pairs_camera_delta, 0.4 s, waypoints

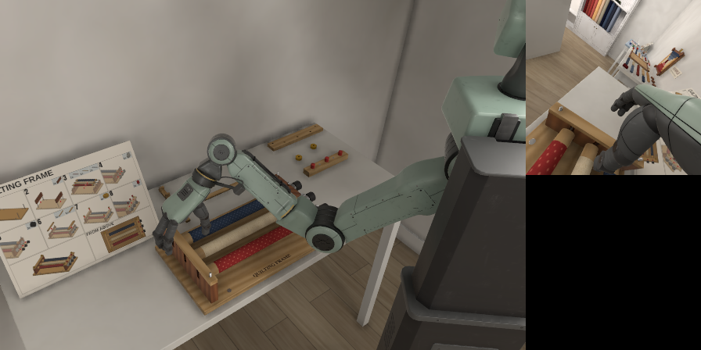R -202 167 1209, -6 79 62, -81 33 -49, 96, tips 20 -1 149, 31 113 150, 8 114 150, -13 48 80. Base. Camera 1871, 4 -77 -63

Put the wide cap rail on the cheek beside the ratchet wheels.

position x=+0 y=-1 z=+1 rotation rx=-0.1 ry=+0.0 rz=+0.0 grip=+1 thumb thumb_x=+0 thumb_y=+0 thumb_z=+0 index index_x=+0 index_y=+0 index_z=+0 middle middle_x=+0 middle_y=-1 middle_z=+0 ring ring_x=+0 ring_y=+0 ring_z=+0 | base forward=+46 left=+0 turn_left=+0.0
